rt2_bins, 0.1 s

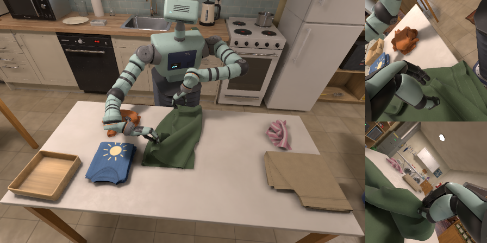R 635 -307 946, 27 47 -84, 42 72 55, 0, tips 16 35 103, 17 49 106, 5 47 105. L 375 -95 902, 3 21 -98, 14 97 21, 39, tips 12 -14 104, 18 -65 106, 3 -65 105. Base. Camera 1193 -388 1610, -67 25 -70, 33 94 2

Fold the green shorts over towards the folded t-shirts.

0 126 125 120 129 128 131 255 128 128 128 128 128 128 128 128 128 128 128 125 123 128 131 132 128 128 128 128 128 128 128 128 128 128 128 128
